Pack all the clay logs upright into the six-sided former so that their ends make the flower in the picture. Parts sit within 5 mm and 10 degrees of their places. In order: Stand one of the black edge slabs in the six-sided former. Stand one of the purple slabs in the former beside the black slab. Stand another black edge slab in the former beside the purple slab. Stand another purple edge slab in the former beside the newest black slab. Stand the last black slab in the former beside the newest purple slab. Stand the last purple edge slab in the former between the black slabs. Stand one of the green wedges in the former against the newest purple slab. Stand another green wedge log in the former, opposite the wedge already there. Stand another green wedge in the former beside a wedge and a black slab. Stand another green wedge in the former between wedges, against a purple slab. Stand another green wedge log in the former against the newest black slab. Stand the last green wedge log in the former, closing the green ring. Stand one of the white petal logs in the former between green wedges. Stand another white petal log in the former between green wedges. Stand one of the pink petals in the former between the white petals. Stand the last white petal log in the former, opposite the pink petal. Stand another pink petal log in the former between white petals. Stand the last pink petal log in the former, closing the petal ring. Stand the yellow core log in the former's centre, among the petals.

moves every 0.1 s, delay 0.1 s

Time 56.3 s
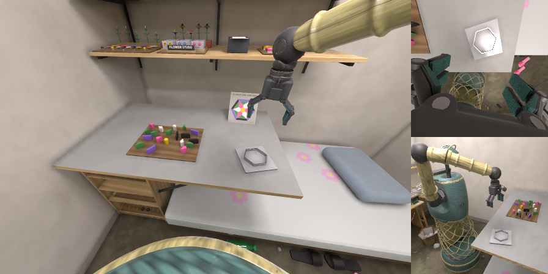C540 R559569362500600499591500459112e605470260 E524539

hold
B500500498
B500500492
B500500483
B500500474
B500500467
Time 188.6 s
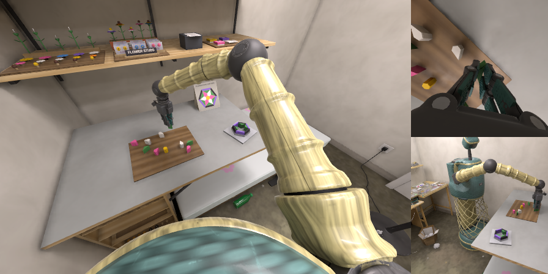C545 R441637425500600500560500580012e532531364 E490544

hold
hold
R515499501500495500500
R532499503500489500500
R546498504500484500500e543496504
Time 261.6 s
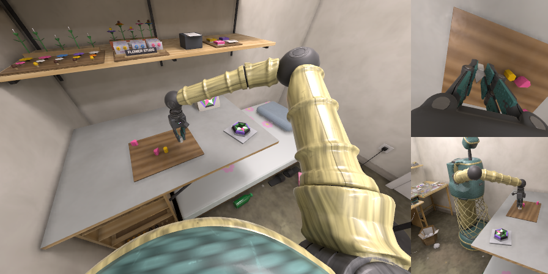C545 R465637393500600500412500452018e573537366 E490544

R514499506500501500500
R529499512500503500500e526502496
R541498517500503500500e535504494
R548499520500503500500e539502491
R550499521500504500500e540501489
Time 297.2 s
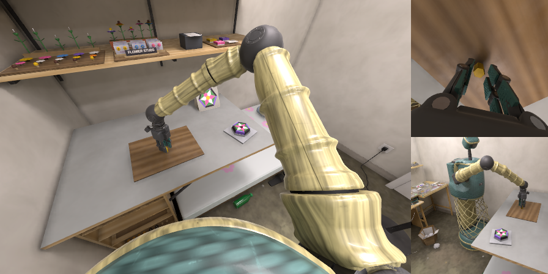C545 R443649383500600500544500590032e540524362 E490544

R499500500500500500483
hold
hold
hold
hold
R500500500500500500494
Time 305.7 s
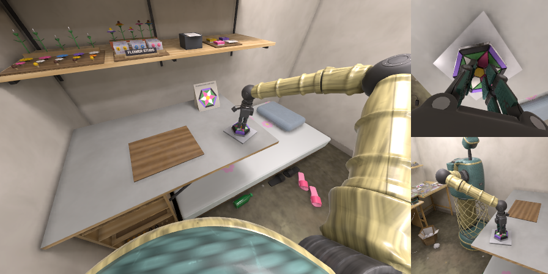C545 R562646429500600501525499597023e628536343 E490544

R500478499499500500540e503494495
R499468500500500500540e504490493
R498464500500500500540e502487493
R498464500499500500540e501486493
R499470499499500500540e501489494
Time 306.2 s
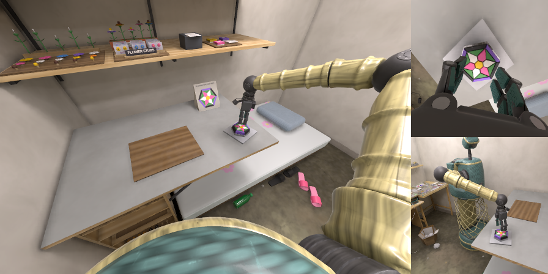C545 R561632429500600500525500597063e629532341 E490544

R501478500500500499540e501492495
R501485500500500499540
R500492500500500500522
hold
hold
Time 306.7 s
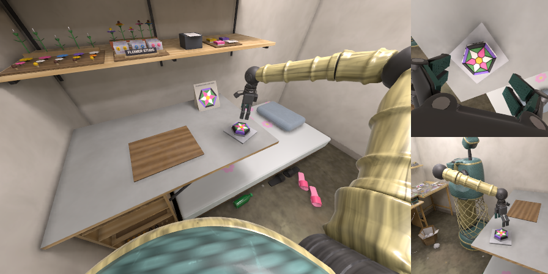C545 R562623429500600500524500597112e630528338 E490544

hold
hold
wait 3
R498499500
hold
hold
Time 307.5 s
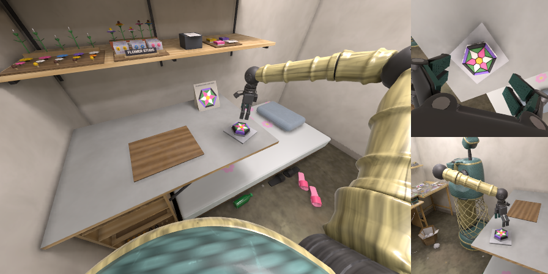C545 R562623429500600500524500597112e630528338 E490544

R501500499
R500500499
hold
hold
R500499500
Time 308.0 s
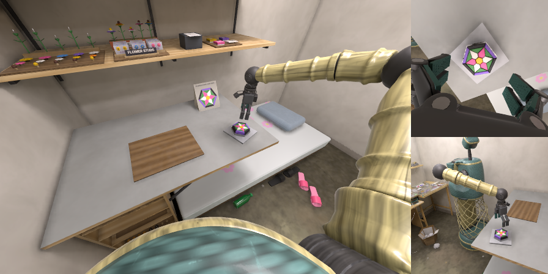C545 R562623429500600500524500597112e630528338 E490544

hold
hold
hold
hold
hold
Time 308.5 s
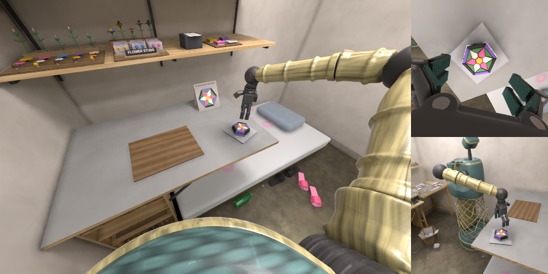C545 R562623429500600500524500597112e630528338 E490544

done
